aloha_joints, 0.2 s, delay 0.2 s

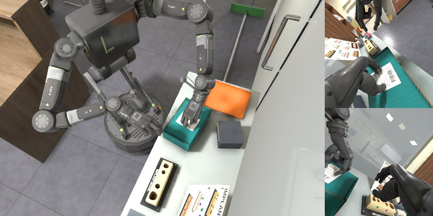R joints 50 53 -64 124 -1 -52 70, 520 -141 178, 59 17 -79, 76 22 61, 26, tips 15 27 125, 24 67 125, 7 67 126, -10 40 66, -21 39 59. L joints 106 18 -134 75 -21 29 116, 545 40 94, 1 -3 -100, -27 96 -3, 38, tips 15 -20 124, 24 -73 125, 6 -73 125, -10 -41 66, -22 -40 59. Torso joints 303. Base. Camera 900 -376 1135, -41 30 -86, 67 74 -5
[1.844, 0.321, -2.347, 1.305, -0.365, 0.513, 2.028, 0.39, 0.015, -0.020, 0.124, 0.024, -0.073, 0.125, 0.006, -0.073, 0.125, -0.010, -0.041, 0.066, -0.022, -0.040, 0.059, 0.877, 0.928, -1.124, 2.167, -0.016, -0.907, 1.223, 0.27, 0.015, 0.027, 0.125, 0.024, 0.067, 0.125, 0.007, 0.067, 0.126, -0.010, 0.040, 0.066, -0.021, 0.039, 0.059, 0.303, 0.000, 0.000, 0.000]

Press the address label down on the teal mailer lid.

[1.845, 0.324, -2.343, 1.306, -0.369, 0.519, 2.029, 0.38, 0.015, -0.021, 0.124, 0.024, -0.073, 0.125, 0.006, -0.073, 0.125, -0.010, -0.041, 0.066, -0.021, -0.040, 0.059, 0.879, 0.927, -1.124, 2.166, -0.014, -0.907, 1.222, 0.26, 0.015, 0.027, 0.124, 0.024, 0.067, 0.125, 0.007, 0.068, 0.125, -0.010, 0.040, 0.066, -0.022, 0.039, 0.059, 0.302, 0.000, 0.000, 0.000]
